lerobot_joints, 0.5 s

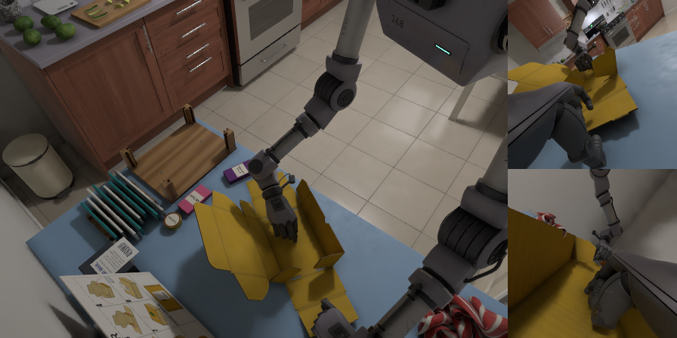R joints 8 -6 55 68 -71 -112, 359 9 11, 6 52 -85, 10 85 52, 0, tips 21 44 80, 21 50 125, 5 43 74, -11 40 66, -27 37 60. L joints 18 16 48 66 -82 -113, 404 270 18, 1 -23 -97, -4 97 -23, 29, tips 15 -16 108, 24 -77 109, 5 -44 74, -11 -40 66, -27 -38 59. Torso joints 736. Base. Camera 634 423 963, -24 -58 -78, -89 44 -6
{"right_j1.pos": 7.8, "right_j2.pos": -6.3, "right_j3.pos": 54.8, "right_j4.pos": 67.9, "right_j5.pos": -71.3, "right_j6.pos": -112.4, "right_grip.pos": 0, "right_thumb_x.pos": 20.9, "right_thumb_y.pos": 44.3, "right_thumb_z.pos": 80.4, "right_index_x.pos": 20.6, "right_index_y.pos": 50.0, "right_index_z.pos": 125.4, "right_middle_x.pos": 5.0, "right_middle_y.pos": 43.3, "right_middle_z.pos": 74.0, "right_ring_x.pos": -11.3, "right_ring_y.pos": 40.2, "right_ring_z.pos": 66.3, "right_little_x.pos": -27.0, "right_little_y.pos": 37.3, "right_little_z.pos": 59.9, "left_j1.pos": 17.9, "left_j2.pos": 16.2, "left_j3.pos": 48.2, "left_j4.pos": 66.5, "left_j5.pos": -82.5, "left_j6.pos": -112.8, "left_grip.pos": 30, "left_thumb_x.pos": 15.5, "left_thumb_y.pos": -16.3, "left_thumb_z.pos": 108.1, "left_index_x.pos": 23.7, "left_index_y.pos": -77.1, "left_index_z.pos": 109.5, "left_middle_x.pos": 5.0, "left_middle_y.pos": -43.6, "left_middle_z.pos": 74.4, "left_ring_x.pos": -11.3, "left_ring_y.pos": -40.2, "left_ring_z.pos": 66.2, "left_little_x.pos": -27.1, "left_little_y.pos": -37.7, "left_little_z.pos": 59.2, "t1.pos": 736.0, "forward.pos": 0.0, "left.pos": 0.0, "turn_left.pos": 0.0}

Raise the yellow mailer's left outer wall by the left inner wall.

{"right_j1.pos": 8.2, "right_j2.pos": -6.7, "right_j3.pos": 52.4, "right_j4.pos": 67.6, "right_j5.pos": -70.0, "right_j6.pos": -114.0, "right_grip.pos": 0, "right_thumb_x.pos": 21.0, "right_thumb_y.pos": 43.7, "right_thumb_z.pos": 80.2, "right_index_x.pos": 20.7, "right_index_y.pos": 55.7, "right_index_z.pos": 126.6, "right_middle_x.pos": 5.0, "right_middle_y.pos": 43.5, "right_middle_z.pos": 74.5, "right_ring_x.pos": -11.1, "right_ring_y.pos": 39.8, "right_ring_z.pos": 66.4, "right_little_x.pos": -27.0, "right_little_y.pos": 37.7, "right_little_z.pos": 60.0, "left_j1.pos": 17.5, "left_j2.pos": 18.1, "left_j3.pos": 43.2, "left_j4.pos": 78.9, "left_j5.pos": -78.2, "left_j6.pos": -114.9, "left_grip.pos": 30, "left_thumb_x.pos": 15.6, "left_thumb_y.pos": -16.5, "left_thumb_z.pos": 107.8, "left_index_x.pos": 23.7, "left_index_y.pos": -77.1, "left_index_z.pos": 109.4, "left_middle_x.pos": 5.0, "left_middle_y.pos": -43.6, "left_middle_z.pos": 74.5, "left_ring_x.pos": -11.4, "left_ring_y.pos": -40.2, "left_ring_z.pos": 66.0, "left_little_x.pos": -27.3, "left_little_y.pos": -37.7, "left_little_z.pos": 58.7, "t1.pos": 735.0, "forward.pos": 0.1, "left.pos": 0.0, "turn_left.pos": 0.0}
